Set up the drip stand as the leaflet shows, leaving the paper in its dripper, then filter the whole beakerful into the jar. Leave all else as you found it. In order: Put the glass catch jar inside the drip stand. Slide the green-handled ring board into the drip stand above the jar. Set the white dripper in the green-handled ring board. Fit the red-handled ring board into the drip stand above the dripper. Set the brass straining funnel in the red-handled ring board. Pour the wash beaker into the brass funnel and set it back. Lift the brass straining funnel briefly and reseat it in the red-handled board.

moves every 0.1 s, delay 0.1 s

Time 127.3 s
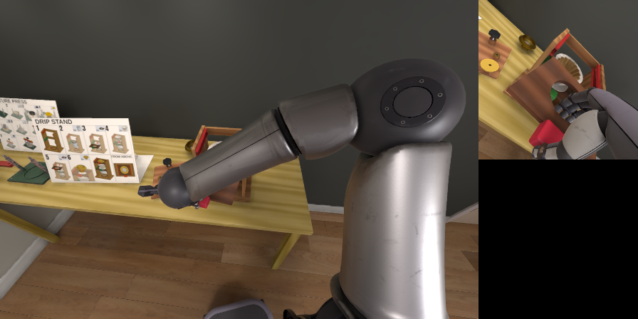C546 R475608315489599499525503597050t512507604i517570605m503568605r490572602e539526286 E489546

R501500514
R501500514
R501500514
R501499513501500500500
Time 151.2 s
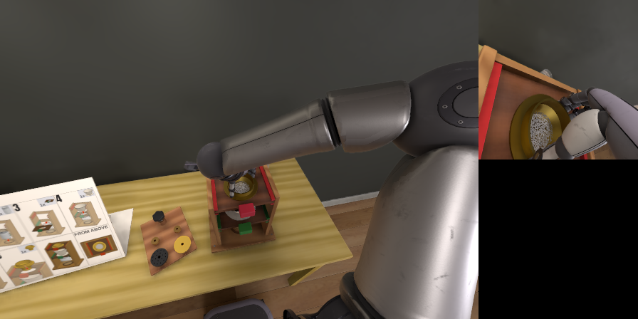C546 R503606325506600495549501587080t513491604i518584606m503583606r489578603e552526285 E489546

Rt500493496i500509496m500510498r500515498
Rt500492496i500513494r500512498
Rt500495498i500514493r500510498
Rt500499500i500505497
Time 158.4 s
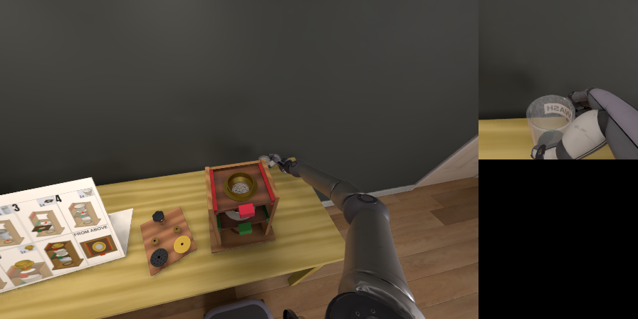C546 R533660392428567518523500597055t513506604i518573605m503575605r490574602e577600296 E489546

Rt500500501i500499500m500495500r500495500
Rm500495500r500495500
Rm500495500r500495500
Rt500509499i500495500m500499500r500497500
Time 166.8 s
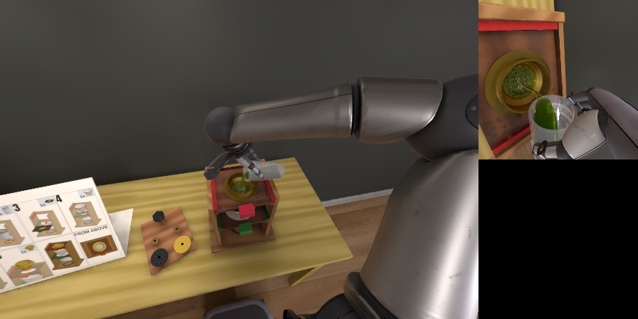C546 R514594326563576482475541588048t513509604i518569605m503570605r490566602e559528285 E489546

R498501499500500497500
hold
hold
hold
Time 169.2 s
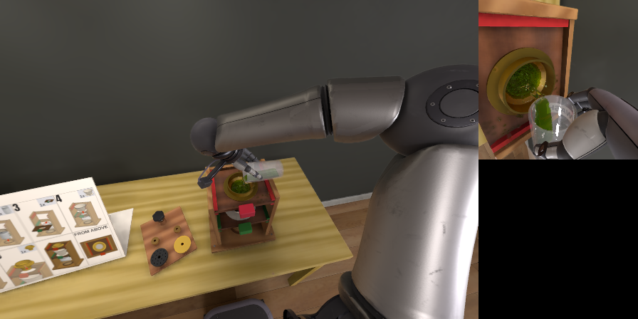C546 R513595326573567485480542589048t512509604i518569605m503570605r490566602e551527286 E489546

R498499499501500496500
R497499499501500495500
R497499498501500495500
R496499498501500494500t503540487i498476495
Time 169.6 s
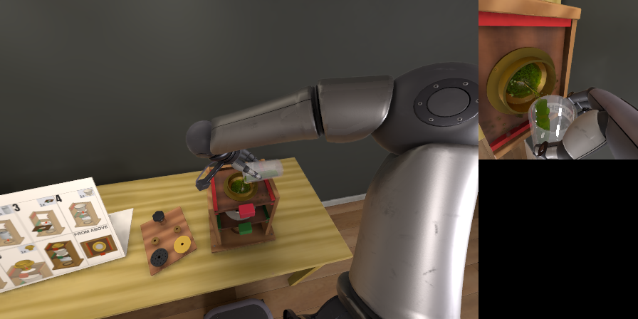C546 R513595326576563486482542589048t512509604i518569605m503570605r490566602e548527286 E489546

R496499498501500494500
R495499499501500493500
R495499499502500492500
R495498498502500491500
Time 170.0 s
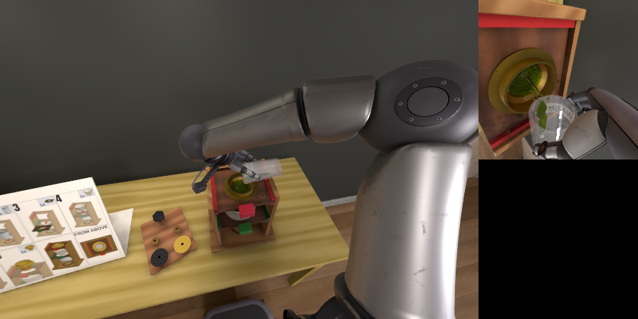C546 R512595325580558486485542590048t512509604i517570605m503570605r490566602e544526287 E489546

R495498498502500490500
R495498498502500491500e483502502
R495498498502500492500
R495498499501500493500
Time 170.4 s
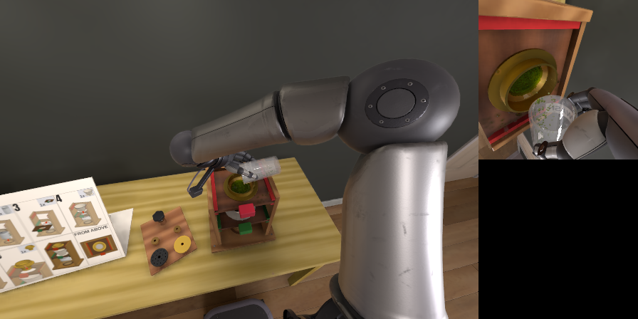C546 R511594325586550487489541590048t512509604i517570605m503570605r490566602e538526287 E489546

R496498499501500494500
R497499499501500495500
R498499499501500495500
R498499499501500496500
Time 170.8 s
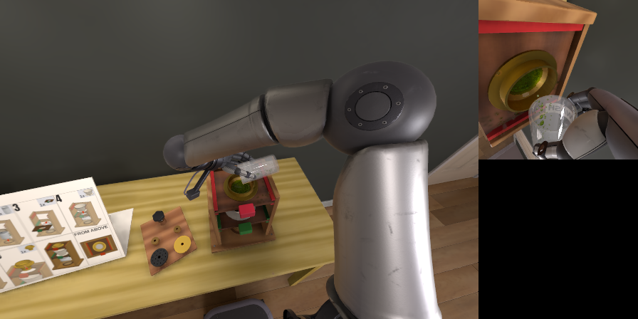C546 R510594325589544488492541591048t512509604i517570605m503570605r490566602e534526287 E489546

R498499499501500496500
R498499499
R498499498501500498500
R498499499500500498500
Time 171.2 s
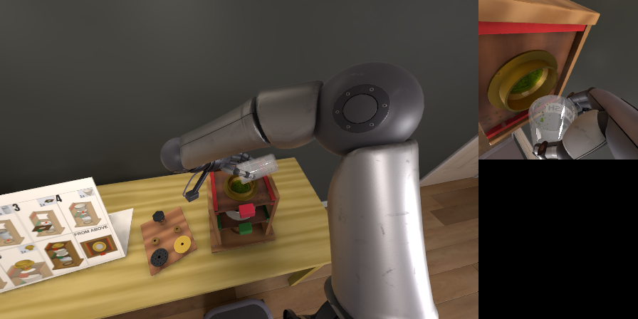C546 R509593325591541488494540591048t512509604i517570605m503570605r490566602e532527287 E489546

hold
R499499499500500499500
hold
hold
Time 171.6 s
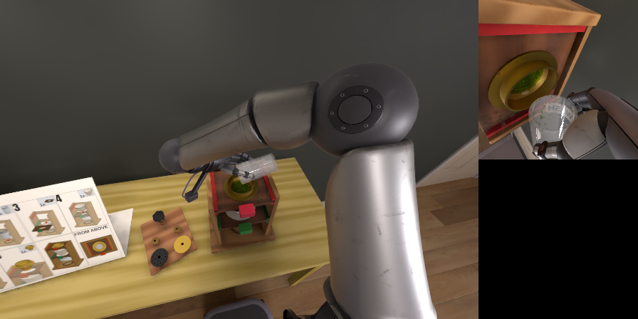C546 R509593325591539488494540591048t512509604i517570605m503570605r490566602e531527287 E489546

hold
hold
hold
hold
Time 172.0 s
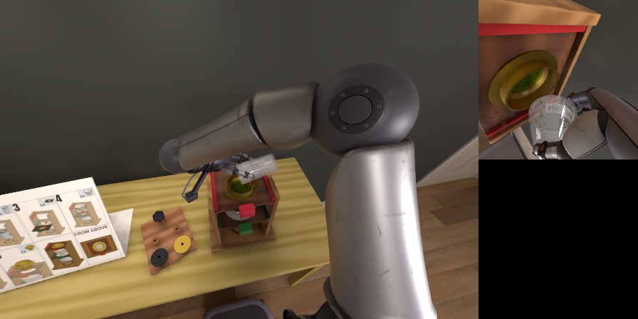C546 R509593325591539488494540591048t512509604i517570605m503570605r490566602e531527287 E489546

hold
R501500500500500502500
R502500500499500504500
R504500500498500509500
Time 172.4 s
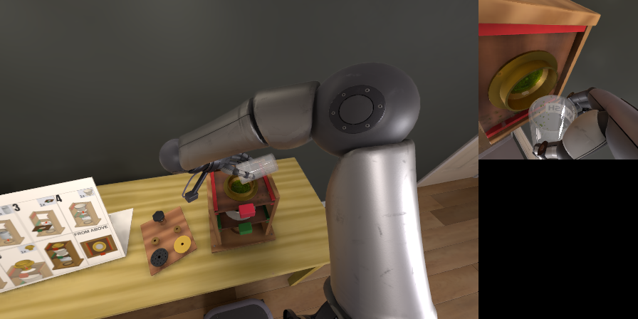C546 R509593325591540488494540591048t512509604i517570605m503570605r490566602e531527287 E489546

R506501500497500513500
R508501501497500518500e537499501
R510501501496500521500e544501501
R511500501496500522500e548503500
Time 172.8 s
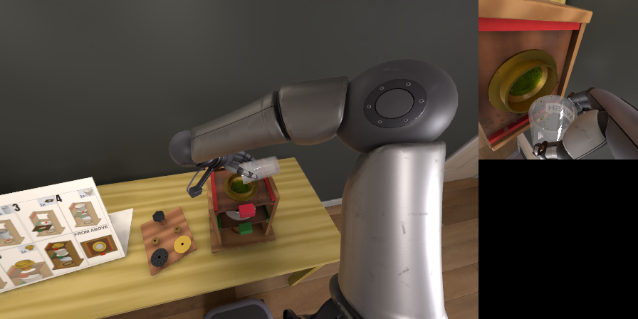C546 R511594325584553487488542590048t512509604i517570605m503570605r490566602e538526287 E489546

R510498501495500523500
R509495501495500524500
R508492501495500524500
R508489501496500524500
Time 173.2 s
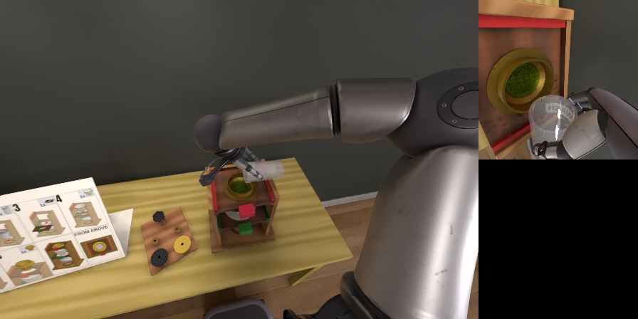C546 R514595326568572484477542588048t512509604i517570605m503570605r490566602e554527286 E489546

R508486501495500523500
R508484501496500523500
R509483503496501523500e544521490
R514485507497502523500
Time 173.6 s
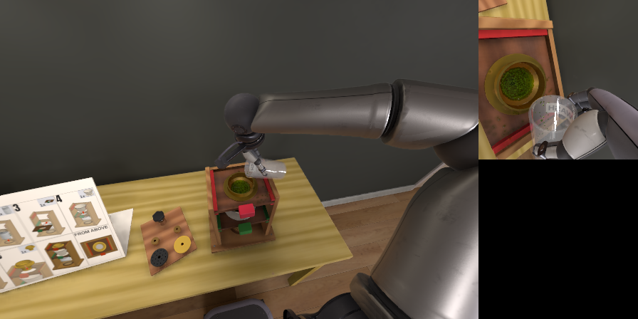C546 R516591326547586480466539586048t512509604i517570605m503570605r490566602e568531283 E489546

R520487513498504523500
R527492523500507521500
R532499533502510520500
R534507542503513519500
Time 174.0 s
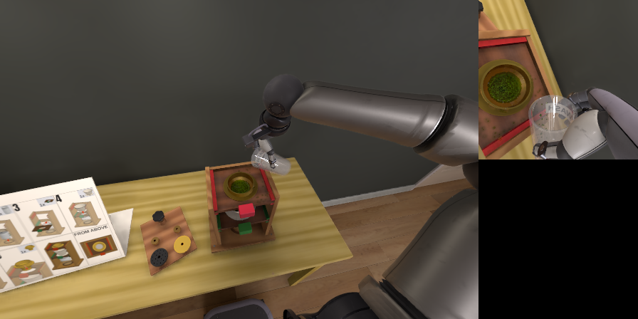C546 R520588330526594476461532586048t512509604i517570605m503570605r490566602e582539280 E489546

R533515548504514518500
R529524551504515518500
R525531551505515518500
R519537550505515518500
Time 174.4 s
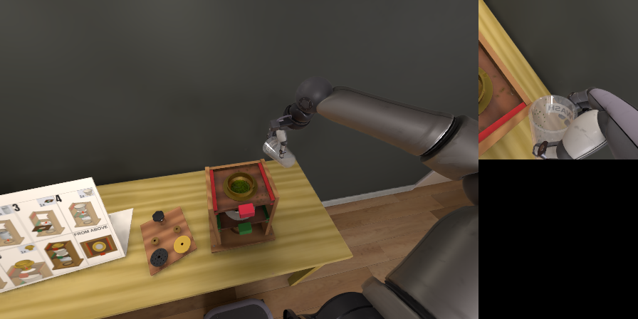C546 R530591344502597478469522592048t512509604i517570605m503570605r490566602e589548279 E489546

R515542549505515518500e505527511
R511546547505515518500
R508549545505515519500
R504552542505516519500
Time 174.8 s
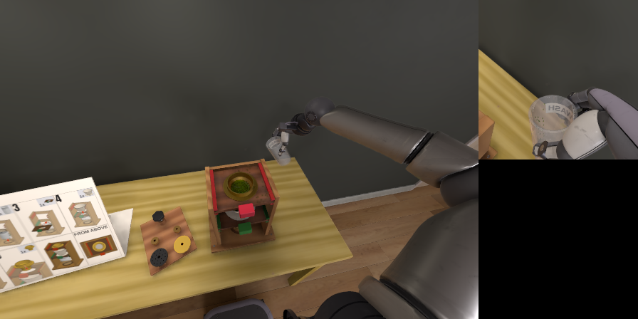C546 R536606362476596485483511598048t512509604i517570605m503570605r490566602e591556282 E489546

R502554539505516519500
R499555537505516518500
R497556536506516518500
R496557534506515519500
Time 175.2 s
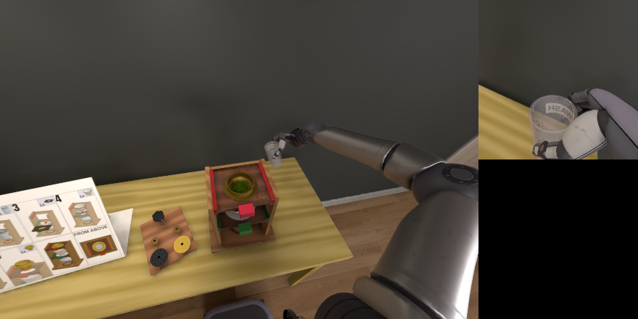C546 R536623375455589495498504600048t512509604i517570605m503570605r490566602e589563288 E489546

R494557533506515519500
R494555530505515518500
R493552527504514516500
R494547520503511513500
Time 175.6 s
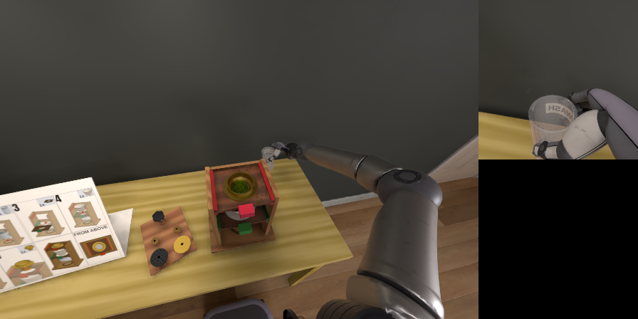C546 R535641387438578509514500599048t512509604i517570605m503570605r490566602e584575295 E489546

R495543514503508510500
R497535507502505506500
R498528503
R499520500
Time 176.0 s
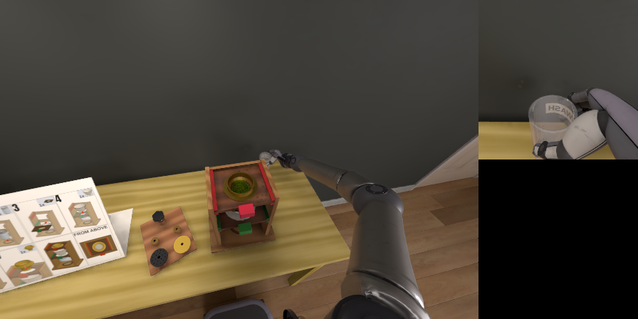C546 R534653391432571516522499597048t512509604i517570605m503570605r490566602e579591297 E489546

R499514499
R498508499
R499504499
hold
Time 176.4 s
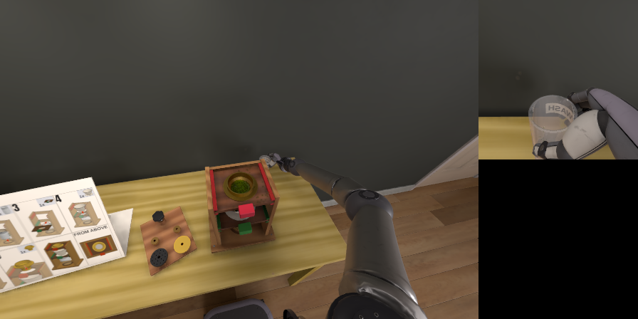C546 R534659392432571517523499597048t512509604i517570605m503570605r490566602e578597297 E489546

R499500499
hold
hold
hold
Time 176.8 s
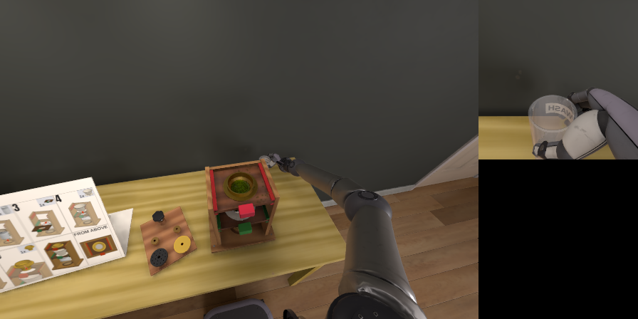C546 R533660392431571517524499597048t512509604i517570605m503570605r490566602e577597297 E489546

hold
hold
hold
Rt501540487i500476495r500494499
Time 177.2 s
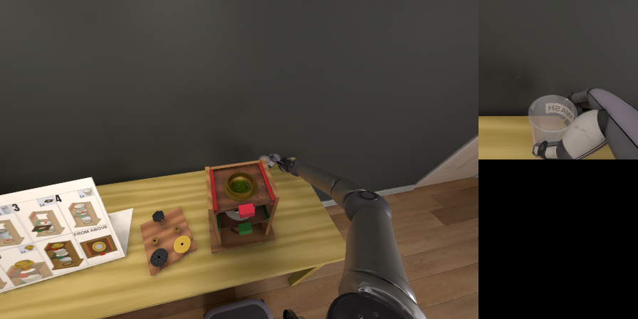C546 R533660392431571517524499597048t513509604i517570605m503570605r490566602e577597297 E489546

hold
hold
hold
hold
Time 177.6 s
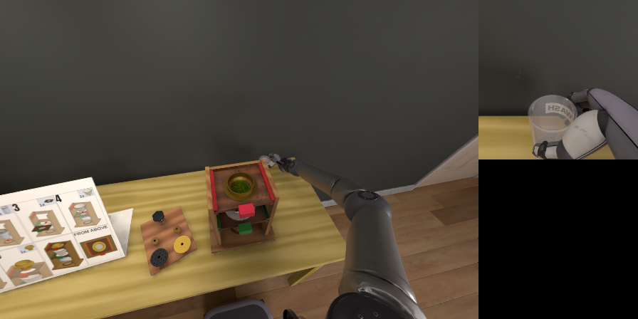C546 R533660392431571517524499597048t512509604i518569605m503570605r489566602e577597297 E489546

hold
hold
hold
hold
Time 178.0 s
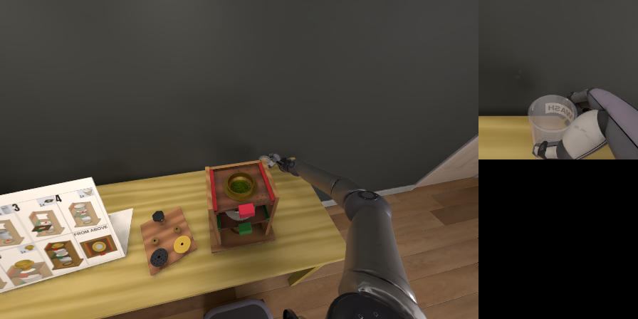C546 R533660392431571517524499597048t512509604i518569605m503570605r489566602e577597297 E489546

hold
Rt500531492i499482497m501490498r501495500
Rt500511499i500494500m500497500r500498500
Rt500499500i500501500m500501500r500501500
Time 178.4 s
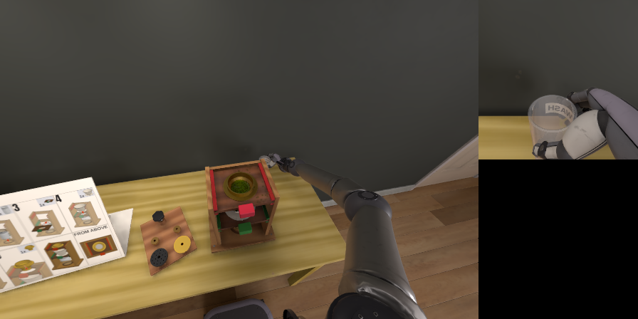C546 R533660392431571517524499597048t512509604i518569605m503570605r489566602e577597297 E489546

Rt500498500i500502500m500502500r500502500
Rt500498500i500503500m500503500r500504500
Rt500497500i500504500m500504500r500505500
Rt500488499i500512500m500511500r500512500
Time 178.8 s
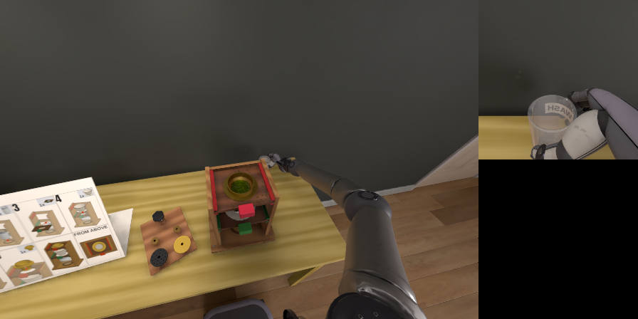C546 R533660392432571517523499597054t513505604i518572605m503572605r489569602e577597297 E489546

Rt500486499i500515499m500516500r500514500
Rt500489500i499510500m500511500r500512500
Rt500496500i499503500m500504500r500508500
hold
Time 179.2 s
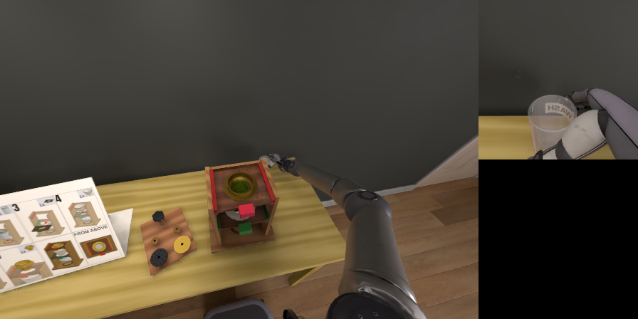C546 R533660392431571517523499597081t513492604i518587605m503587605r489583602e577597297 E489546

hold
hold
hold
hold
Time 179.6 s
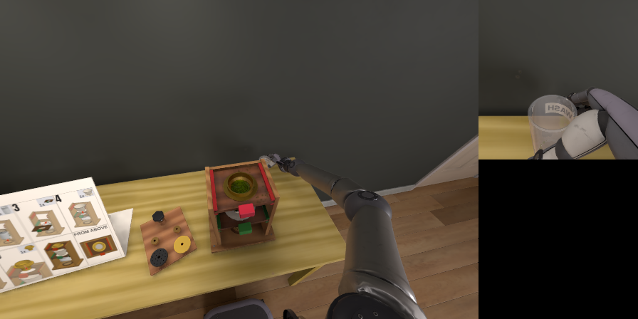C546 R533660392431571517524499597081t512492604i517586605m503586606r489586602e577597297 E489546

hold
hold
hold
R501497499
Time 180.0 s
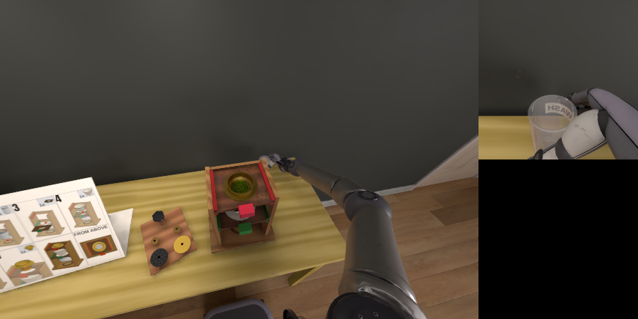C546 R533660392431571517524499597081t512493604i517586605m503586606r489586602e577597297 E489546

R503494498
R508489497
R512484495
R517476494
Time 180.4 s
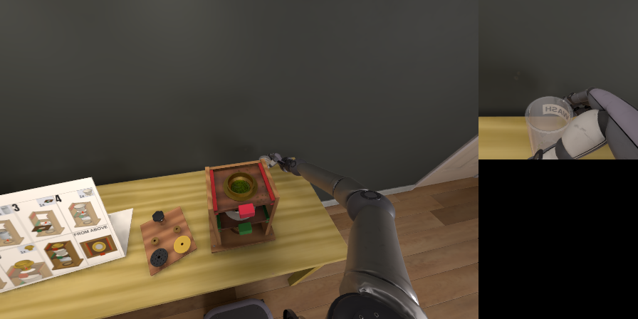C546 R535658391432571517524499597081t512493604i517586605m503586606r489586602e578596297 E489546

R521470493
R520460493
R516452494499500499500e519466488
R506443494499500497500
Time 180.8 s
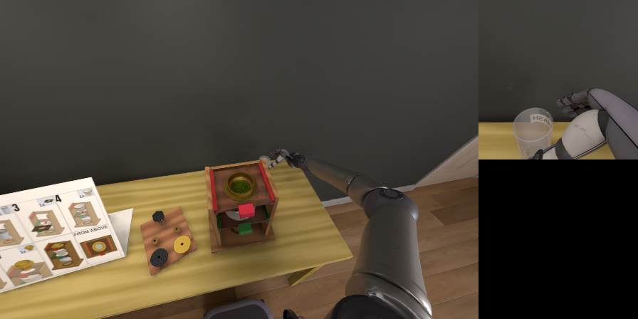C546 R541648390432571517524499597081t512493604i517586605m503586606r489586602e584590294 E489546

R496437494498501495500e508448494
R486433492497501493500e502440494
R479432488497502491500e498441494
R474434482496502490500
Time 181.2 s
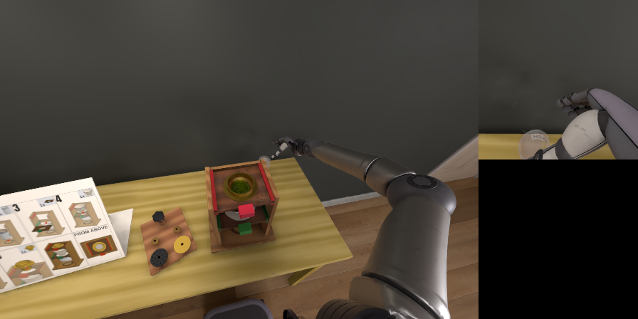C546 R541632388435574516524500597081t512493604i517586605m503586606r489586602e587575292 E489546

R471437475496503488500t500497499i500504499m500504500r500504500
R467443468496503487500t500492497i500509496m500509497r500509497
R464449461496503486500i500508496
R462457455495503485500
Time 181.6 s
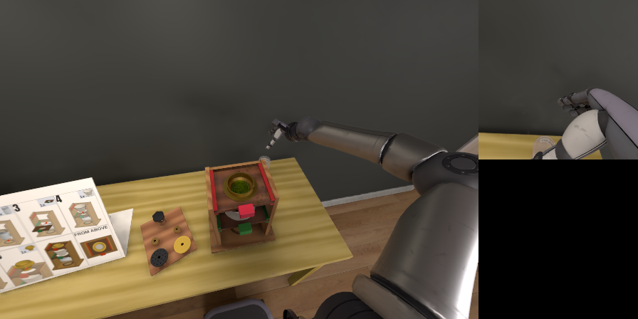C546 R533612382445582514526501597081t513490603i517589604m503589605r489590602e586558289 E489546

R462463450495503483500
R463470445494503482500t500499499e483463488
R464475441494504481500e480464488
R466481438494504481500
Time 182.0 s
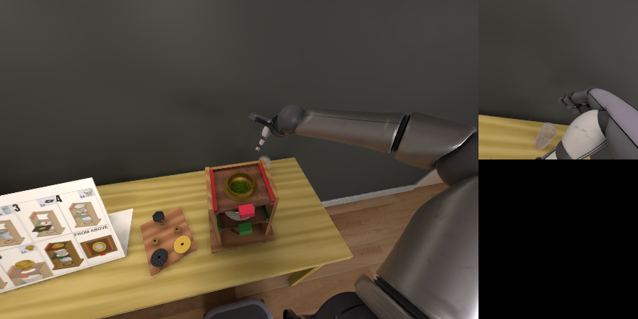C546 R521600367460591511530501595081t512485601i517591603m503595603r489595600e582544284 E489546

R467485436494503481500
R469491435494503481500
R470496434494503482500
R473500438494503484500e466473491
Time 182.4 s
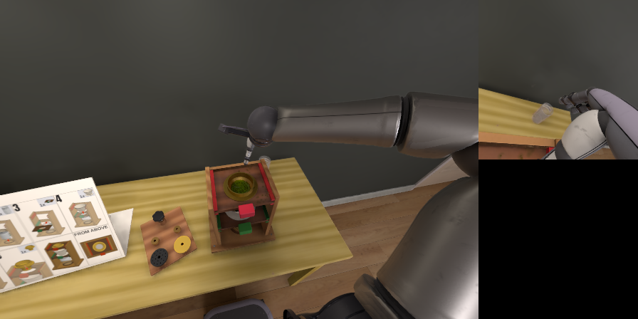C546 R510595344483598506534500594081t513485600i517591603m503595603r489595600e573532281 E489546

R477503444495502487500e469479493
R482504457496502490500e476486496
R488504470497501493500e482490497
R493503483
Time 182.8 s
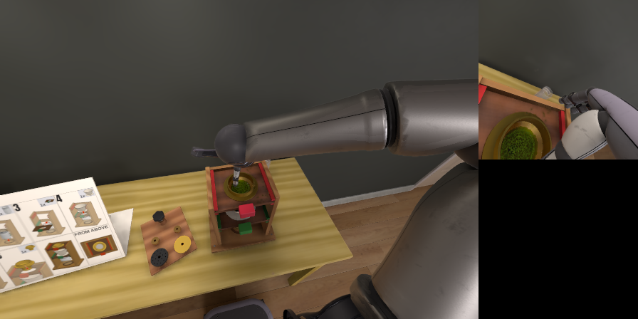C546 R504596327498600502537499593081t513485600i517591603m503595603r489595600e563524278 E489546

R496501492
hold
hold
hold
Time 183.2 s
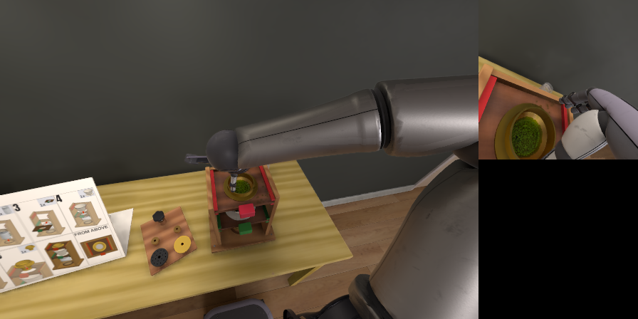C546 R503596324500600500537500593081t513485600i517591603m503595603r489595600e560523278 E489546

hold
Ri500503498
R498500500
hold
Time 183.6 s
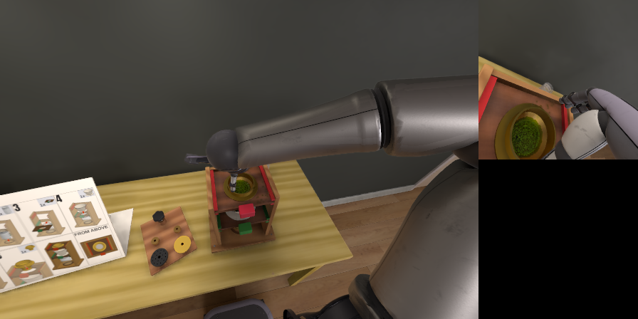C546 R503596324500600500537500593081t513485600i517592603m503595603r489595600e560523278 E489546

hold
hold
hold
hold
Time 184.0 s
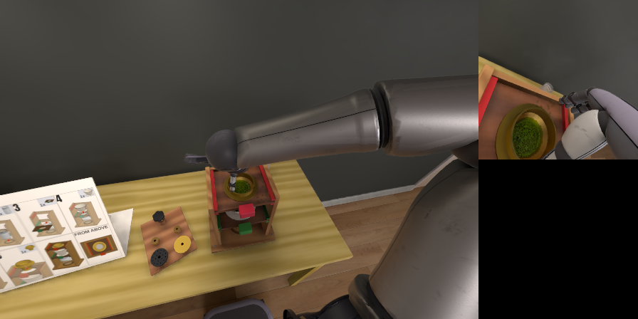C546 R503596324500600500537500593081t513485600i517591603m503595603r489595600e560523278 E489546

hold
hold
hold
hold
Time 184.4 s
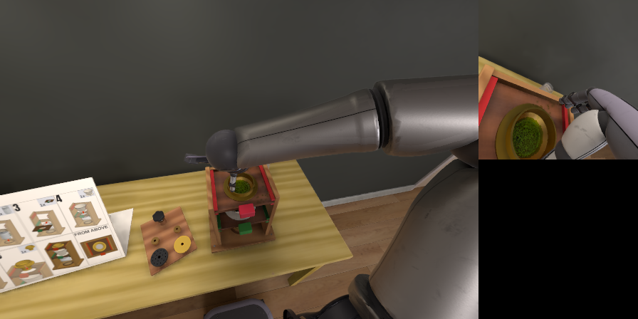C546 R503596324500600500537500593081t513485600i517591603m503595603r489595600e560523278 E489546

hold
hold
hold
hold
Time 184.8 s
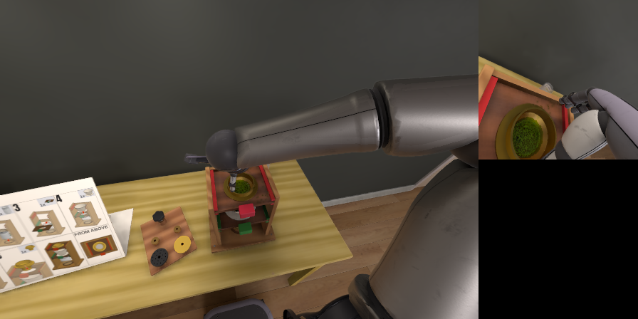C546 R503596324500600500537500593081t513485600i517591603m503595603r489595600e560523278 E489546

hold
hold
hold
hold
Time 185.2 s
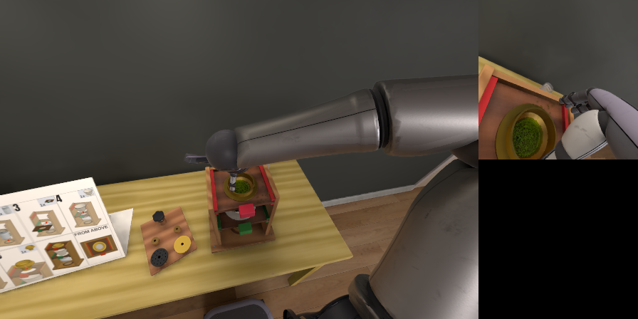C546 R503596324500600500537500593081t513485600i517592603m503595603r489595600e560523278 E489546

hold
hold
hold
hold
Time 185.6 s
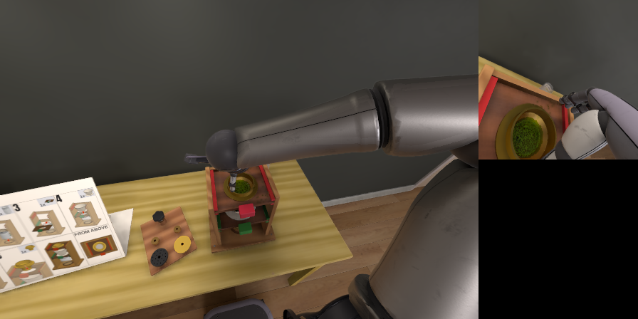C546 R503596324500600500537500593081t513485600i517592603m503595603r489595600e560523278 E489546

hold
hold
hold
hold
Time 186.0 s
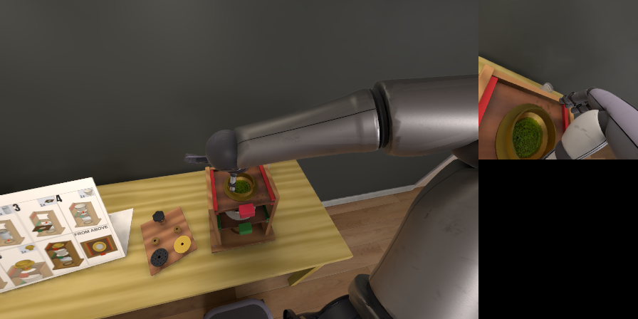C546 R503596324500600500537500593081t513485600i517592603m503595603r489595600e560523278 E489546

hold
hold
hold
hold
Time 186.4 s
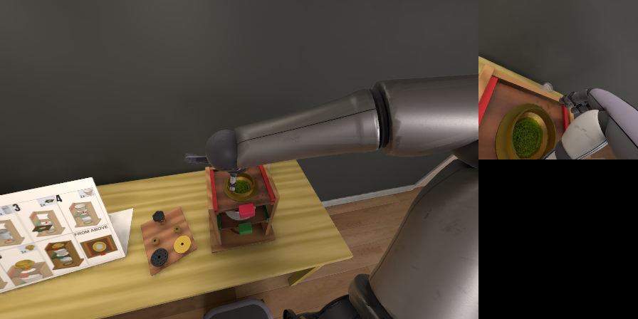C546 R503596324500600500537500593081t513485600i517592603m503595603r489595600e560523278 E489546

hold
hold
R499503499
R500507499
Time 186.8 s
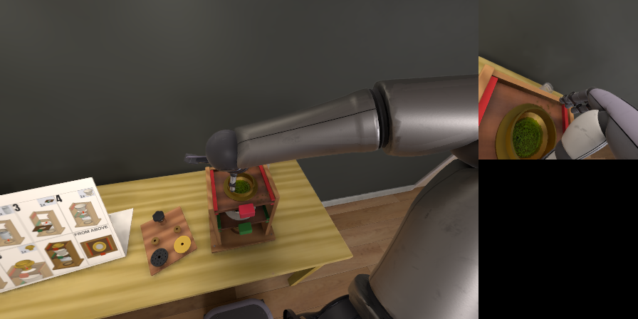C546 R503596324500600500537500593081t513485600i517592603m503595603r489595600e560523278 E489546

R500515499
R500520500
R499522500
R499520499
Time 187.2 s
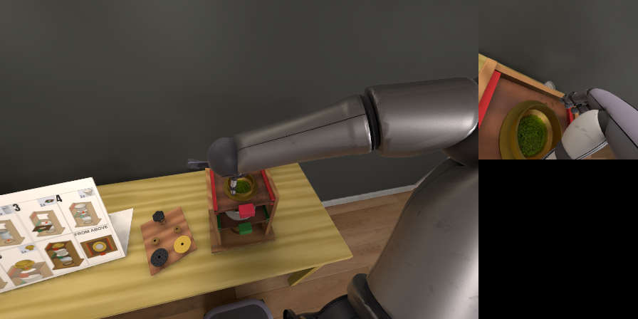C546 R503601324500600500537500593081t513485600i517593603m503595603r489595600e559523279 E489546

R499515499
R499510499
hold
Ri500501499
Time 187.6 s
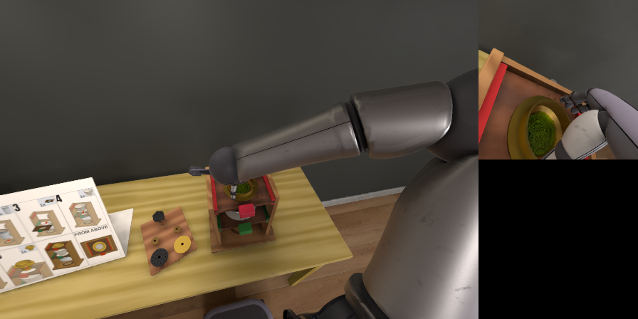C546 R503606324500600500537500593081t513485600i517593603m503595603r489595600e557524281 E489546

hold
hold
Ri501503498
hold
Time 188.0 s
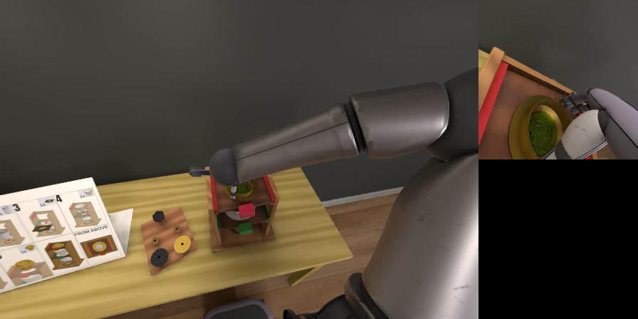C546 R503606324500600500537500593081t513485600i517591603m503595603r489595600e557524281 E489546

hold
Ri500504498
hold
hold
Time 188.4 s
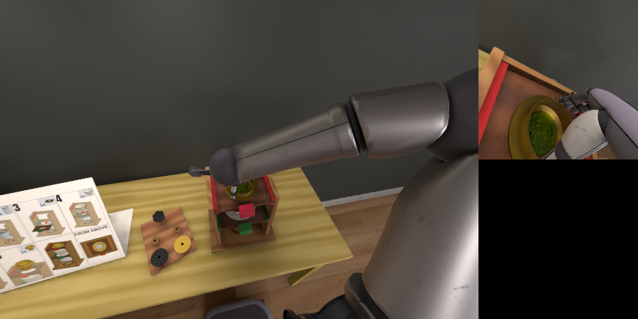C546 R503606324500600500537500593081t513485600i518591603m503595603r489595600e557524281 E489546

hold
hold
hold
hold
